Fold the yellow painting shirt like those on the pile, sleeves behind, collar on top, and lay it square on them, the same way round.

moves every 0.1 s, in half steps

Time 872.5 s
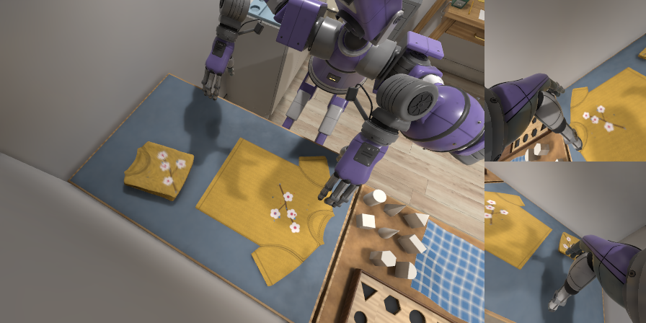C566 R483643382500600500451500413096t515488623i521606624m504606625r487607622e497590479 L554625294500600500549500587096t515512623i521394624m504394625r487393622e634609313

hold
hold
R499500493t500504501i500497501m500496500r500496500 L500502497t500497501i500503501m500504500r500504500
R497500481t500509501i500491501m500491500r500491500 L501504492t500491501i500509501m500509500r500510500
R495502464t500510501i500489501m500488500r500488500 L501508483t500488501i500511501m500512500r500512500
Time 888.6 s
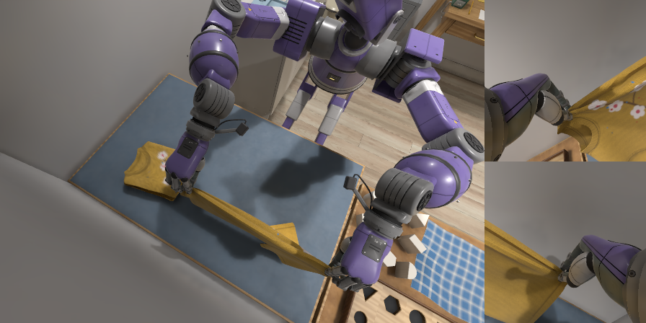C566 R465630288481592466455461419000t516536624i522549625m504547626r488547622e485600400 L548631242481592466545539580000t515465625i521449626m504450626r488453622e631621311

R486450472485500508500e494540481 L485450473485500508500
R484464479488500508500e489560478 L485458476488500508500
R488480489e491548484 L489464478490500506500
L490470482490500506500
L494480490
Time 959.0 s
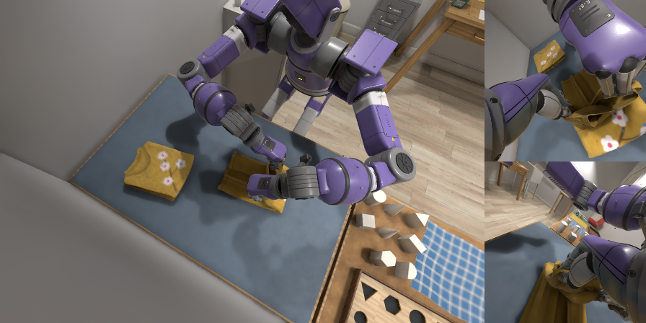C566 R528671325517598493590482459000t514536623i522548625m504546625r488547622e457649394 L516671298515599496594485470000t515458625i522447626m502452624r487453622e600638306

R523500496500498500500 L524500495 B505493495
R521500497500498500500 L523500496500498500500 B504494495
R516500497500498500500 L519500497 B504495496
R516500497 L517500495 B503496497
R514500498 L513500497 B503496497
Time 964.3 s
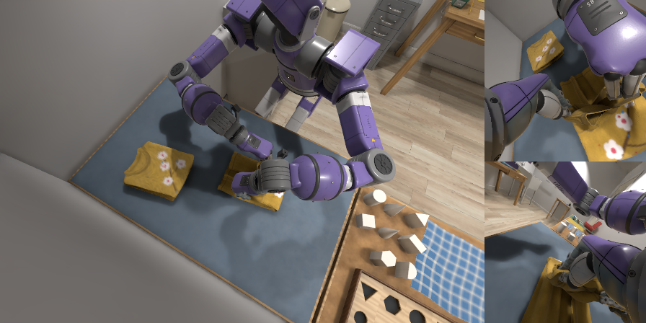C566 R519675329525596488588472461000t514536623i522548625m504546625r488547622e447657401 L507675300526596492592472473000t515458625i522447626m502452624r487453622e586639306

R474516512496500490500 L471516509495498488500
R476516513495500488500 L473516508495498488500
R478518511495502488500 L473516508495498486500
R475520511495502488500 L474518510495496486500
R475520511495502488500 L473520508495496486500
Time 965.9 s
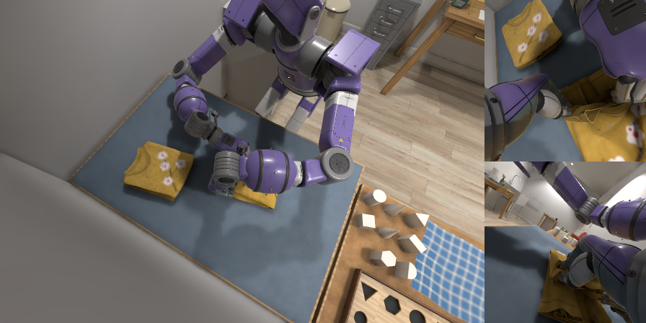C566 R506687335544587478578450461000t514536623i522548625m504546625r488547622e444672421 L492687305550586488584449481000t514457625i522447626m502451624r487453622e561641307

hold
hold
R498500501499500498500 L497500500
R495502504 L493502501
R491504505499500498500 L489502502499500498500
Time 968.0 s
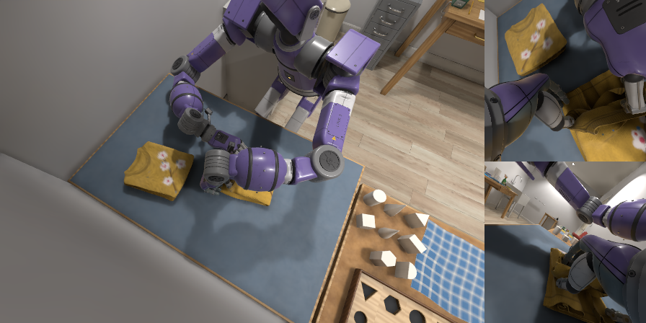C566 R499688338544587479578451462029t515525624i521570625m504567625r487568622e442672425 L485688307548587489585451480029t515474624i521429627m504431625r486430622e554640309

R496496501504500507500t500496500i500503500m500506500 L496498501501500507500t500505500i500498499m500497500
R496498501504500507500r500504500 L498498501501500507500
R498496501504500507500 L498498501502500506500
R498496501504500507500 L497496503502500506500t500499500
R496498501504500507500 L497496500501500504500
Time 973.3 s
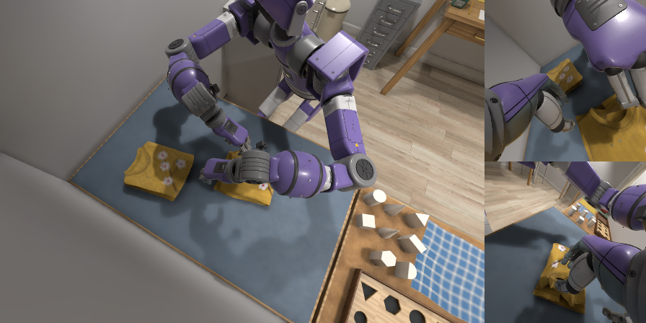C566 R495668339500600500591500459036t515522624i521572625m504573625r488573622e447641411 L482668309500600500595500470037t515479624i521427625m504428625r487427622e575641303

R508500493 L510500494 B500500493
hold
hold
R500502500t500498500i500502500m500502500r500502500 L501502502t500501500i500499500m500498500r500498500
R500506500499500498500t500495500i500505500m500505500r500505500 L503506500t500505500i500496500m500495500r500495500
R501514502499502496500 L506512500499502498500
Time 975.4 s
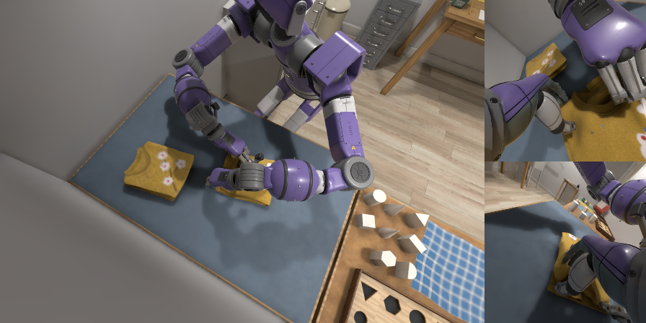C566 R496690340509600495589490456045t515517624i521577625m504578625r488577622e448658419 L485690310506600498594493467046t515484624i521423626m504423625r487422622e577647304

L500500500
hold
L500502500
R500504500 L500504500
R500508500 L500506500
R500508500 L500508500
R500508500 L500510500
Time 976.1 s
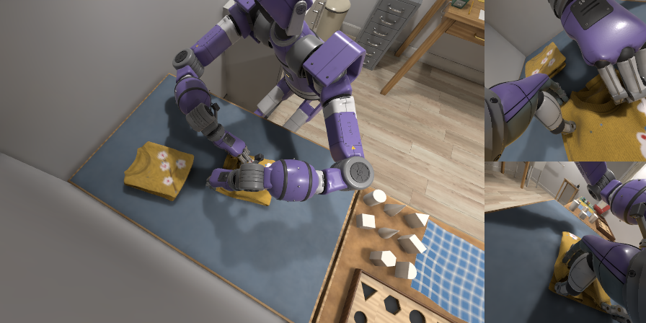C566 R496692340509600495589490456045t515517624i521577625m504577625r488577622e448659419 L485692310506600498594494467046t515484624i521423626m504423625r487422622e578647304

R502508499 L500510500
R502510499 L502510499
R502508499m501500501 L502508499
R500508500 L502508499
Rt500499501i500500501
R500508500m500501501 L502508499m500500501
R500508500502500499500 L502510499t499500501
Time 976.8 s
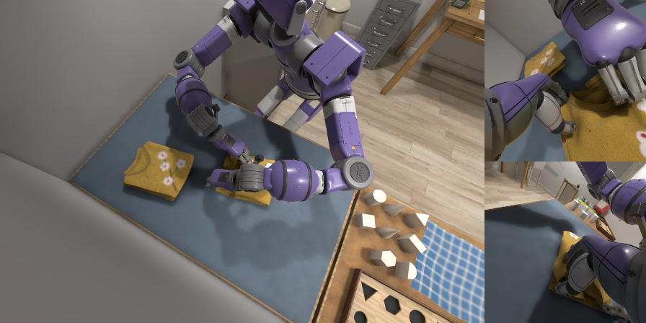C566 R496693340509599495589490456045t515517624i521577626m504576625r488577622e448660419 L485693310506600498594494467046t515484624i521423625m504423625r487422622e578648305

hold
Rm500502501 Li499499500
Lm501500500
hold
Ri500501499 Lt499500499
Rm500502500
L502508499
Rm500503500
Lt499499500i500499500m500499500
hold
Ri499500501m500502501
Lm499499501
hold
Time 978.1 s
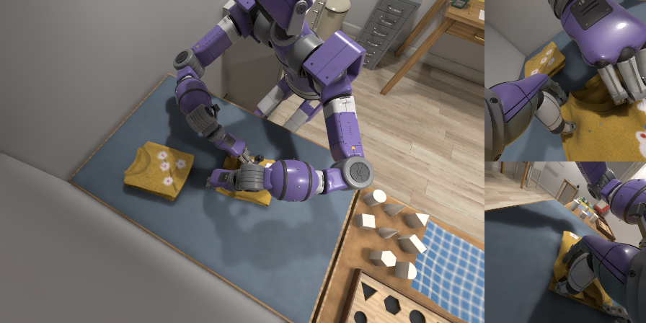C566 R496693340509599495589490456045t515517625i520577626m504577625r488578622e448660419 L485693310506600498594494467046t515484624i521423625m504423625r487422622e578648305

hold
Rt501500500i500499500r500499500 Lm500500501r500501500
Rt500505500i501494500m500496501r500495500 Lt500495500i500504500m500505500r500505500
L502510499
R500510500t500505500i500493500m500495500r500495500 Li500505500m500506499r500505500
Rt500505500i500493500m500494500r500495500 Lt500495500i500504500m500505500r500505500
Rt500505500i500492500m500494500r500495500 Li500504500m500505500r500505500
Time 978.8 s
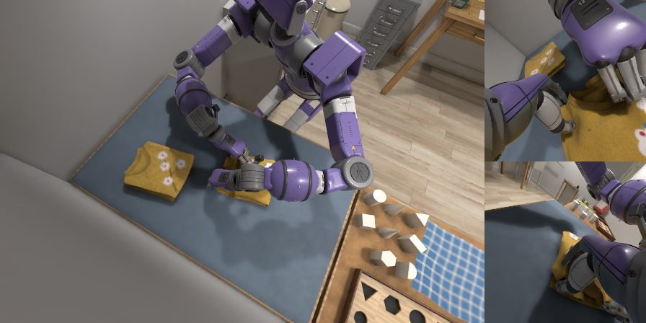C566 R496693340509599495589489456037t515520625i521571626m504573626r488571622e448660419 L485693310506600498594494467039t515482624i521427625m504429625r487429622e578648305

Rt500505500i500492499m500494500r500495500 Lt500495500i500504500m500505500r500505500
Rt500506500i500491499m500494500r500495500 Lt500494500i500505500m500505500r500505500
R497510500t500506499i500491499m500494499r500495500 Lm500505500r500505500
Rt501507499m500499499r500495500 Lt500498500i500505500m500505500r500505500
Rt501507500i500493500r500495500 Li500505500m500505500r500505500
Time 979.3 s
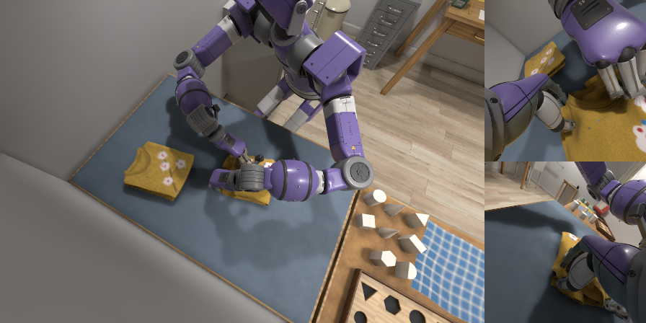C566 R496693339510599495589489456024t515526624i521562626m504568625r488564622e448660419 L485693310506600498594494468032t515481625i521432625m504436625r487437622e578648305

Ri500493499r500495500 Li500505500m500505500r500505500
R497510500501500502500t500505500i499497499m500501501r500494500 Li500505500m500505500r500505500
R497510500t500507500r500494500 Li500506500m500505500r500505500
Rt500508499r500494500 Li500506500m500505500r500505500
Rt500508499r500494499 Li500506500m500505500r500505500
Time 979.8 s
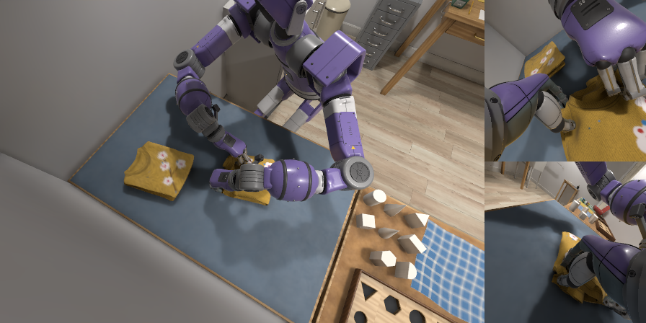C566 R496693340510599495589489456018t515532625i521561626m504570625r487556622e448660419 L485693310506600498594494468026t515482625i521439626m504444626r487445622e578648305

Rt500508499i500497499r500493499 Li500507500m500506500r500505500
Rt500503499r500498499 Li500507499m500506499r500506500
Rt502520493i499487496m500495499r500506499 Li500508499m500506499r500505500
Rt505536482i499477491m501489497r500506500 Li500508499m500505500
Rt507543474i498472487m501486495
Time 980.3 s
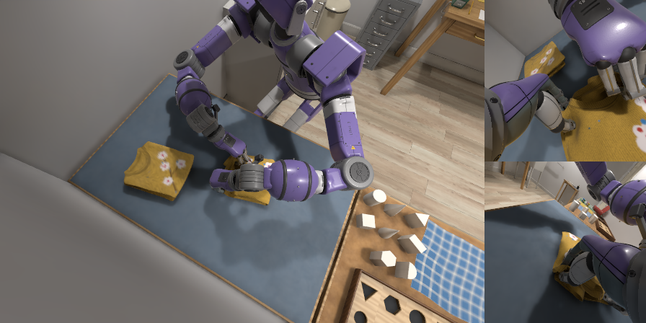C566 R496693339510599495589489456007t515542623i522559626m504568624r487557621e448660419 L485693310506600498594494468018t515482625i521447626m503451626r487452622e578648305

Rt507537476 Lt500492500m501501500
Rt506535478 L502510499t501473494i499512495m501507496
Lt504457485i498521490m502512493
Lt506449476i497526485m502514491
Ri496472487r500499500 Lm502513492
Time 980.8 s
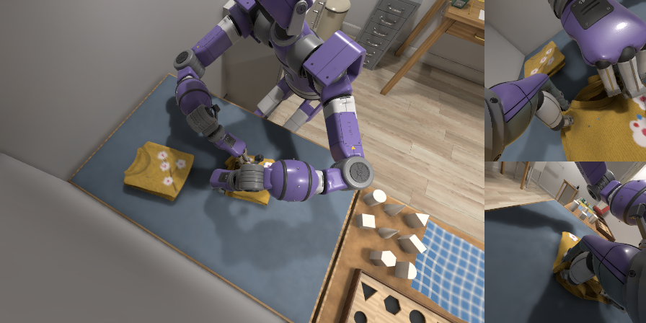C566 R496693339510599494589489456003t514545622i523559626m504566624r487558622e448660419 L485693310506600498594493468004t515472624i521453624m503454625r487453622e578648305

hold
Lt506455477i497525485
Rt507535477m500488496
hold
Lt506455477
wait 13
R496508501 L500508500
R496504501 L500504500
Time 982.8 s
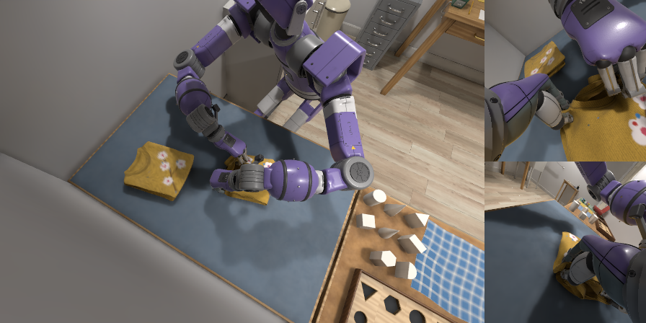C566 R496692340510599495589489456003t514545622i522560626m504566624r487557622e448660419 L485693310506600498594493468002t516470624i521452625m504453626r487453622e578648305

R494498500 L498498501
R494492500 L497492500
R496486498503500500500i497471486 L497486500
R497482500t507536477 L497480500502500499500
R499480498501500502500 L499478498
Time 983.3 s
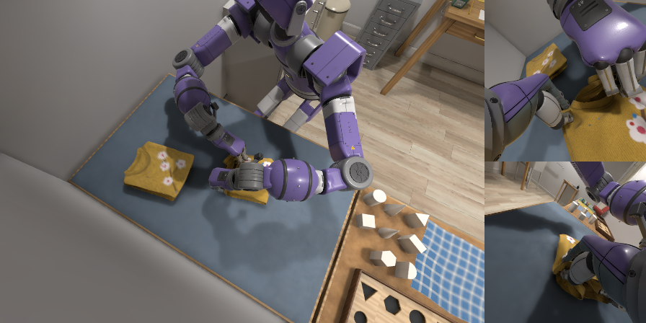C566 R495689339510599496589490456002t513545622i522560626m504564624r487557622e448658418 L485689310507600499594493467002t516469624i521452625m504452626r487453622e577647304

R497476497 L499476498499500498500
R499476498r500499500 L499476498
R499478498 L499478498
R500478497499500498500 L499478496
R499478496 L500478494499500498500
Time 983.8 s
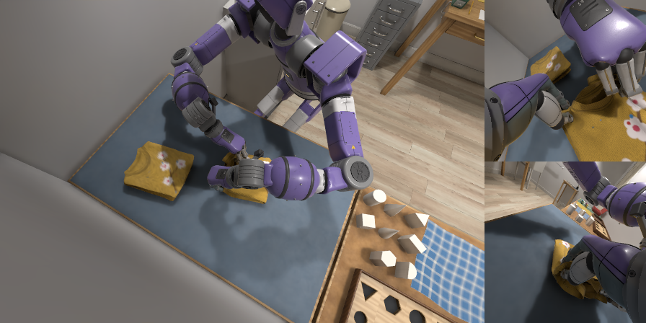C566 R495683339509599496589490456002t513545622i522560626m504564624r487556622e448655417 L485684309507600498594492468002t516469624i521452625m504452626r487453622e576645304

R500480497497500500500 L500480497
R500484497 L500484497497502500500
R500488497 L502488499
R502494499499500498500 L500492500499500498500
R500498500
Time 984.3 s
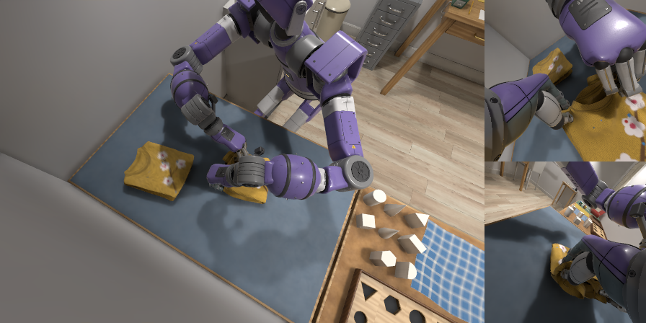C566 R495680338510599494589488456002t513545622i522560626m504564624r487556622e447654416 L485679309508600496594491467002t516469624i521452625m504452626r487453622e575644303

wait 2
R500500500
hold
R500498500 L499498498
R499494498 L499496498
R497490497 L499490498498500501500
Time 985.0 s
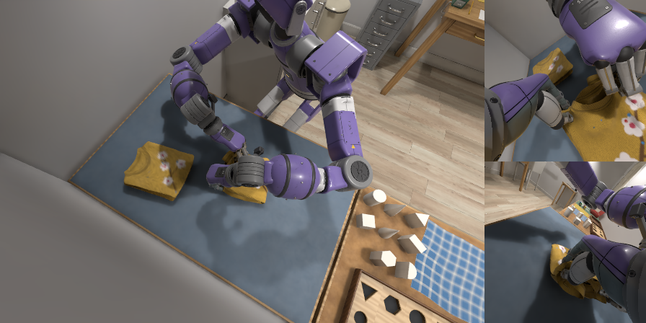C566 R495679338510599494589488456002t513545622i522560626m504564624r487556622e447654416 L485679309509600496594491467002t516469624i521452625m504452626r487453622e574644303

R496486498498500501500 L497486497
R495482497 L495482494
R493478495498500501500 L495478494498500501500
R490474495498500501500 L492474494
R489472494497500500500 L491472492498498501500
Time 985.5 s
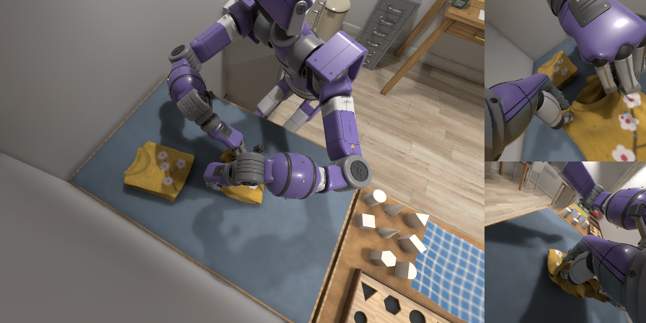C566 R493674337509599493589489456002t513545622i522560626m504564624r487556622e447651415 L483674307507600495594491467002t516469624i521452625m504452626r487453622e573643303

R488472492497500500500 L488472492500498503500
R486472493497500503500 L488472492
R486472493e496476495 L486472491498500501500
R485474492497500503500e496476498 L485474492497500503500
R483474493 L485474492
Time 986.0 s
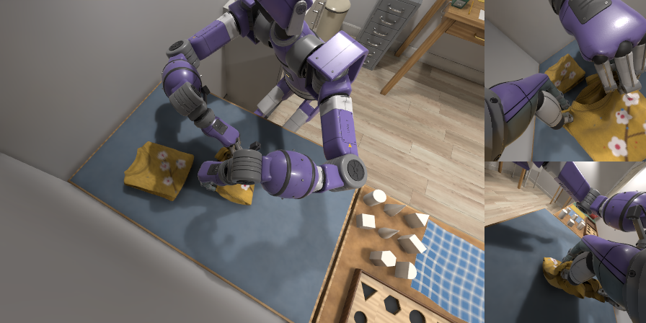C566 R489666334508599490589489457002t513545622i522560626m504564624r487556622e446645414 L479666305505600493595493468002t515469624i521452625m504452626r487453622e568641303

R482474492496500501500 L484476490497500503500
R482476492 L484478490
R482478492497502503500 L484476490498498501500
R479478492 L481476490498498501500
R478478490497500503500 L478478490497498503500
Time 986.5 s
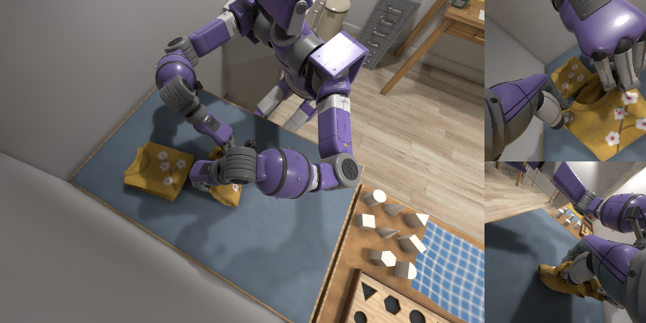C566 R484660332506599487589489456002t513545622i522560626m504564624r487556622e446641413 L475660302504600492595494469002t515469624i521452625m504452626r487453622e563638302

R479478492 L478480493
R478478493496500501500 L478480493497500503500
R476482491 L476480491
R475484493497502503500 L476482491497498503500e477486501
R475482493497500503500 L473482494e476486503
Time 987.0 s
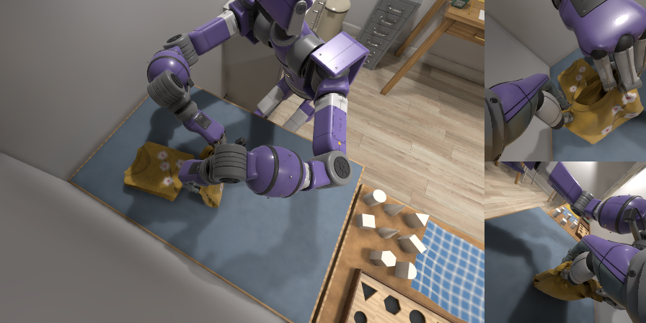C566 R478654330505599484589488456002t513545622i522560626m504564624r487556622e446638412 L468654300502599490595495470002t515469624i521452625m504452626r487453622e556636303

R475484495497500503500 L475484495497500503500e476488503
R473486497495500504500 L470486497497500503500
R470490499 L472490498497498503500
R469490501497500503500 L470490502
R470492502496502501500 L470494502498500504500
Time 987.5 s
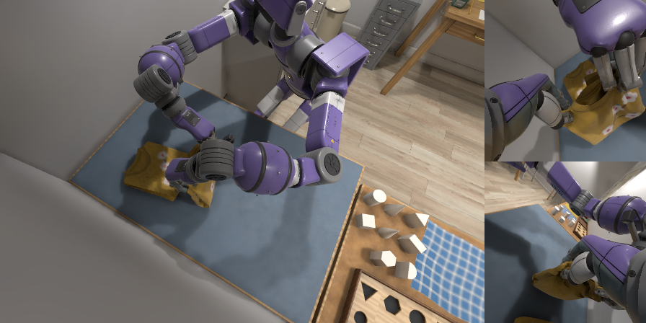C566 R470651329503598481590489457002t513545622i522560626m504564624r487556622e446635412 L460651299500599488596496471002t515469624i521452625m504452626r487453622e549633304

R470492505496502501500 L470494505498500504500
R470494508497500503500 L470494505497498503500
R470496508497500503500 L471494507m501515491
R471496507497500503500 L470496508497500503500
R470496508497500503500 L470498508
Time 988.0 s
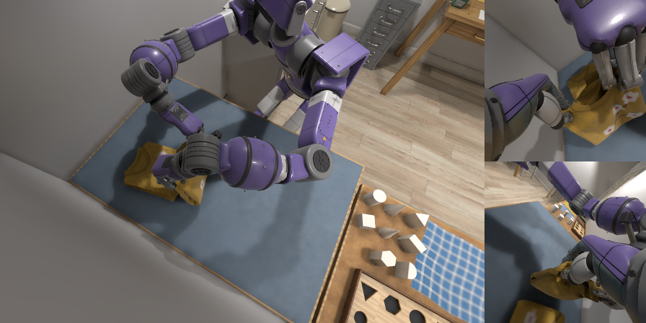C566 R462650331501598478589489457002t513545622i522560626m504564624r487556622e444634415 L452650301498599486596498472002t515469624i521452625m504452626r487453622e542632306

R470498508497500503500 L470498508497500503500
R470502508497500503500 L470500508498498504500
R471504509496500501500e490496516 L471502509
R471506509496502501500 L471506509497500503500
R470506511497502503500 L471506509497500503500
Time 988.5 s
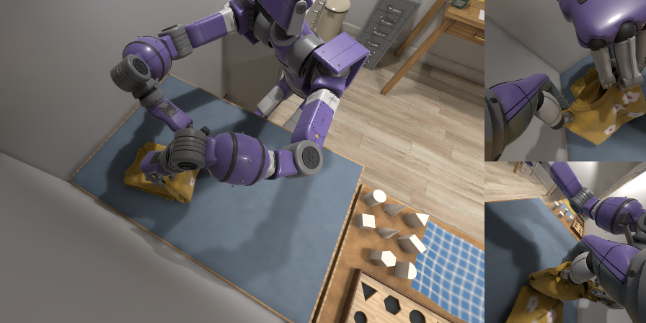C566 R454650333500597475589489457002t513545622i522560626m504564624r487556622e442634418 L445650303496599485596500472002t515469624i521452625m504452626r487453622e536632308

R471510509497500503500 L471510509
R471510509 L473510508497498503500
R472510511497500503500 L472510511
R474510510 L474512510
R473512508497500503500 L473514508498500501500
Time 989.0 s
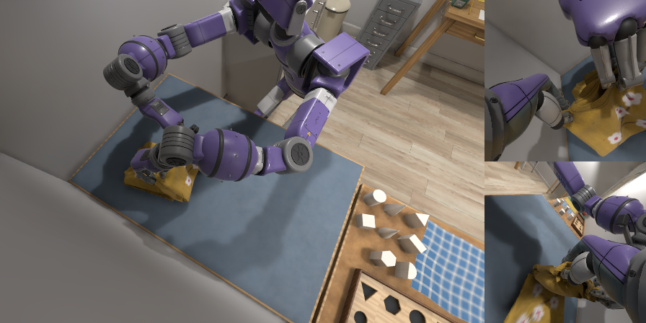C566 R446653335498596472590489457002t513545622i522560626m504564624r487556622e440635421 L436653305495598483596501473002t515469624i521452625m504452626r487453622e530632311

R473512508 L473514508498500504500
R474514510496502501500 L474514510
R474514510 L475514508497498503500
R474516510497500503500 L474516510
R475516508 L475518508
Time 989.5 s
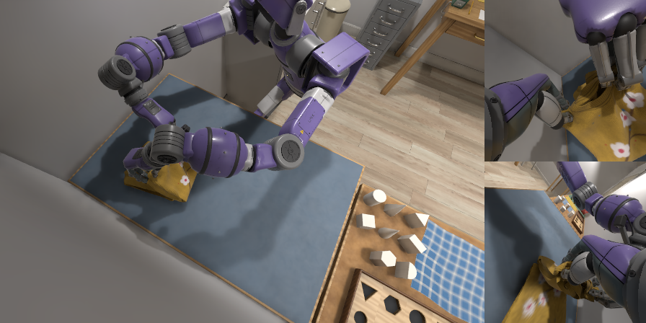C566 R439657338497595469589489457002t513545622i522560626m504564624r487556622e439638424 L429657308493598481596502474002t515469624i521452625m504452626r487453622e525634314

R475518508498500501500 L475518508498500501500
R477518507 L475518508
R477520507498500501500 L477520507497500503500
R477522507497500503500 L477522507
R477522507 L477522507
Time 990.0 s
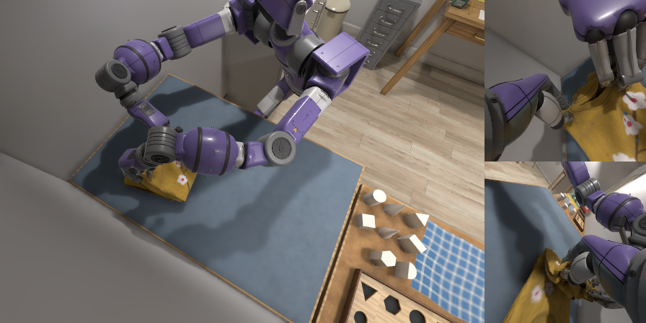C566 R432663339496595468590489457002t513545622i522560626m504564624r487556622e439640425 L423663310491598480596503474002t515469624i521452625m504452626r487453622e521636317

R477522507498502501500 L477522507
R478522508 L480522504498500501500
R480522507498500501500 L481524506
R480524507 L480524507500498503500
R481524506498500501500 L480524507e488502511
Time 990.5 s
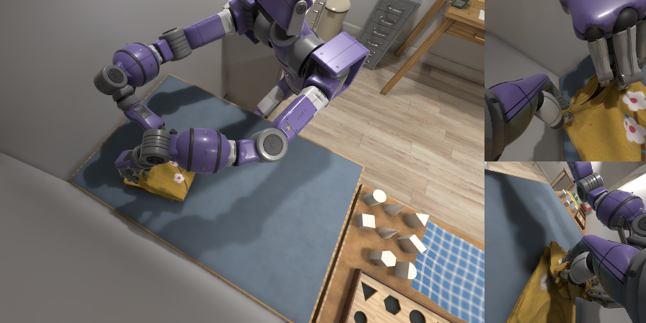C566 R427668341495594467589489457002t513545622i522560626m504564624r487556622e439642426 L418668311491597479597504474002t515469624i521452625m504452626r487453622e516638321

R481526506 L481524506
R484524506 L484524506
R484526506 L484528506
R483526505 L483526505
R484524503 L486524505
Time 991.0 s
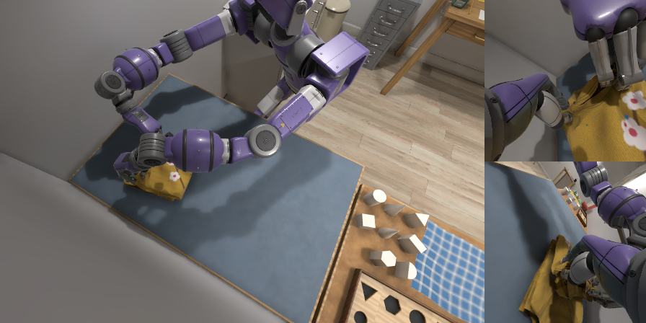C566 R422676342495594466589489457002t513545622i522560626m504564624r487556622e439644426 L413676312491597479597504475002t515469624i521452625m504452626r487453622e512639325

R487522503 L487522503
R490520504 L490520504
R493516504 L491516502
R496510501 L494510502
R496506501 L496506501
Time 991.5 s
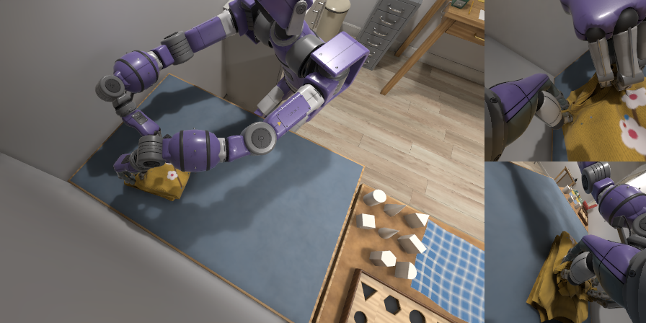C566 R420679343495594466589489457002t513545622i522560626m504564624r487556622e440645425 L410680313490597479597504474002t515469624i521452625m504452626r487453622e510640328

hold
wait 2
R498502501
R497502503 L498502501
R494504502500498500500 L497502503500498500500
R493504504500496500500 L495504504
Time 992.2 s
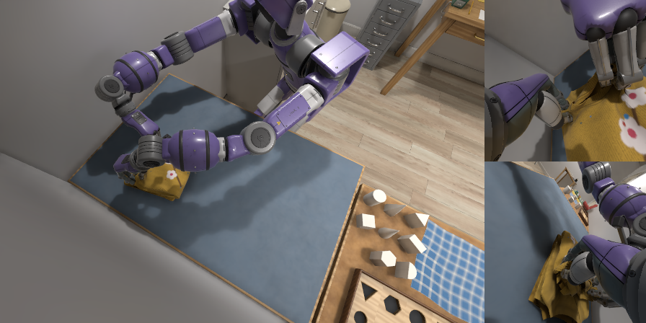C566 R419680344495594466590489457002t513545622i522560626m504564624r487556622e440645425 L410680313491597479597504475002t515469624i521452625m504452626r487453622e509640329

R493504504 L495504504500498500500
R492504507500498500500 L495504504500496500500
R492504507500498500500 L495504507
R491504505500498500500 L495504507500498500500
R493502504500498500500 L495504504500498500500
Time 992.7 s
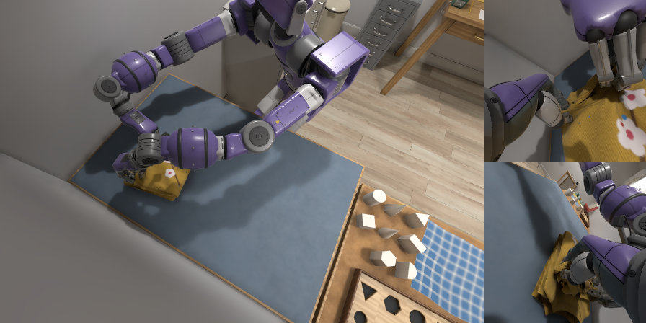C566 R417681345497594466591489460002t513545622i522560626m504564624r487556622e440644424 L409681315491597479597504478002t515469624i521452625m504452626r487453622e508641330

R494502502500498500500
L498504501
hold
hold
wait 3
R500504500 L499504498
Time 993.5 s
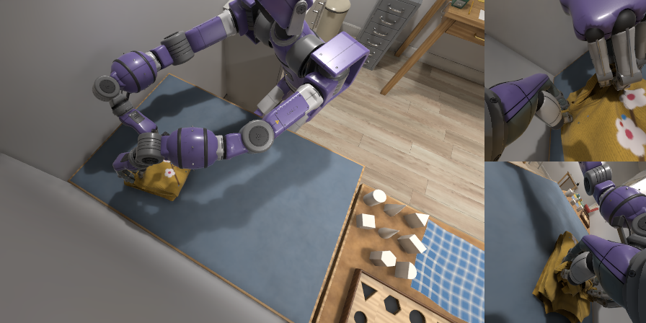C566 R417681345497594466591489460002t513545622i522560626m504564624r487556622e441644423 L409681315491597479597504478002t515469624i521452625m504452626r487453622e508641330

R500506500 L499506498
R498508501 L500508500
R497510500 L500512500500498500500
R499500498 L499500498500500500500
R500498500 L497498500
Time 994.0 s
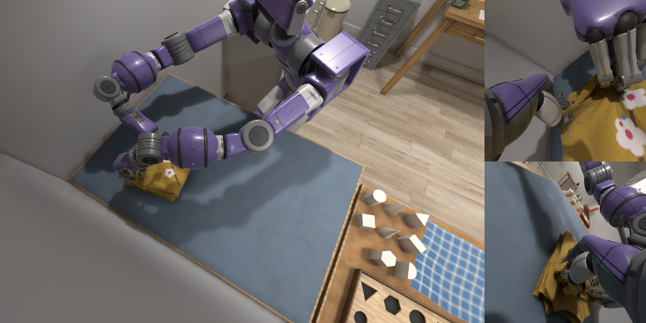C566 R417681345497594466591489460002t513545622i522560626m504564624r487556622e441644423 L409681315491597479597504478002t515469624i521452625m504452627r487453622e508641330

hold
hold
hold
R497502500
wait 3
R497502500t508535478 Lm501515490
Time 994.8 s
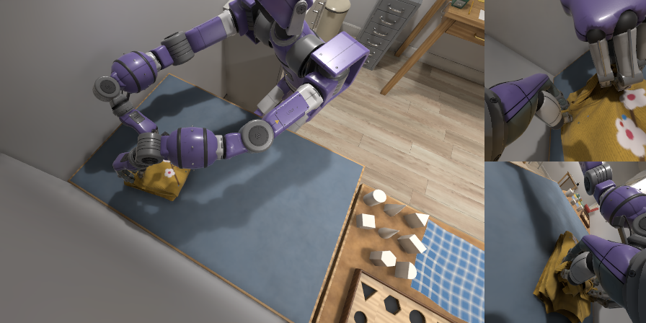C566 R417682345497594466591489460002t513545622i522560626m504564624r487556622e441644423 L409681315491597479597504478002t515469624i521452625m504452627r487453622e508641330

R496502501t506524486i498480491m501495498r500505500 L497502500t505467485i498516492m500506494r500494501
R496502501t503497499i499500498m500505501r500510500 L496502501t502492497i500491501m499488499r499485501
R494502502t502474502i500515499m500513501r500520500 L494502502t501513501i500474501m500477500r499475500
Rt502470503i500518500m500514502 L494502502t500518501i500471500m501475500r500475500
R496500501t501470501i500518499m500513501r500512500 L494500502t500522501i499476498m501480499r501485499
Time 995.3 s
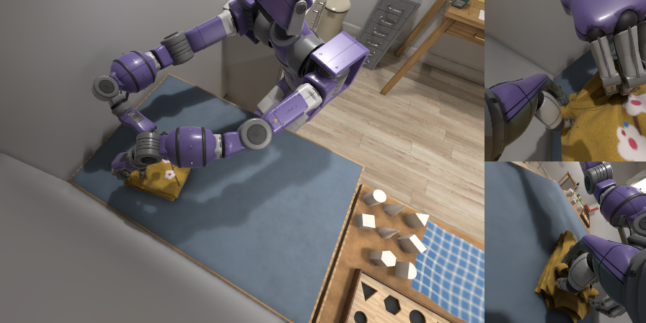C566 R416682346497594466591489460041t515520624i521575626m504577625r487576622e441644423 L407681316491597479597504478038t515479624i521426626m504427626r487426623e507640331

R494500500t500488501i500507500m500508501 L496500501t500516500i500491499m500491499r501492499
Rt500498500i500501500 L496500501t501511500i500499500
R497500500t499503500 L494502500
R494500502t500503500 L494502500
R494500502i500499500m501500500 L496500501t501501500
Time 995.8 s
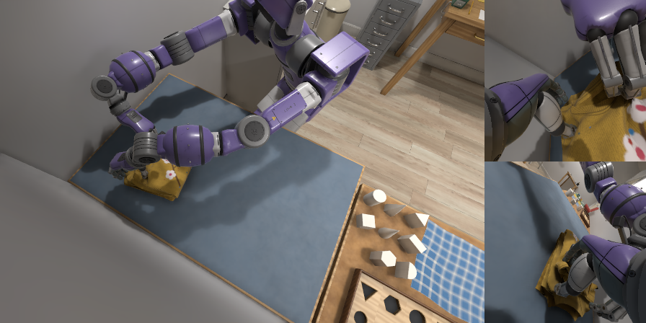C566 R414682346497594466591489460051t515515624i521579625m504582626r487579622e441642422 L406681316491597479597504478055t515491624i521422625m504421625r487421622e505640333

R496500501m501498500 L496500501t500499500
R496500501 L496502501t500498500
R494500502m500497500 L494502502t500496500
R494500502 L494500502t500495500
R494500500m500497499 L494500502t501494500
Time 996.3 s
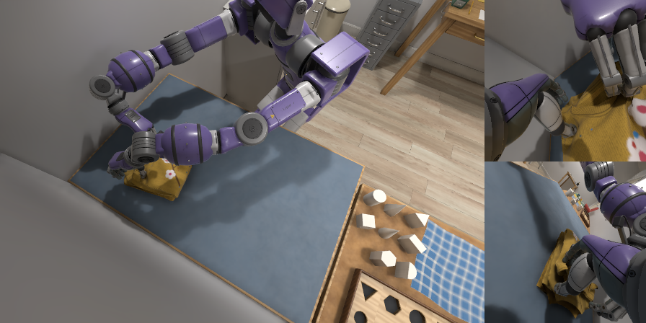C566 R413682346497594466591489460049t515515624i521578625m504580626r487579622e441641421 L405681316492597479597504478053t515489624i521422625m504421625r487421622e504639335

R497500500 L496500501
R497500500 L496500501500498500500t501495501
Rm499499500
Lt501496500
Lt501496500
hold
Rm500501500
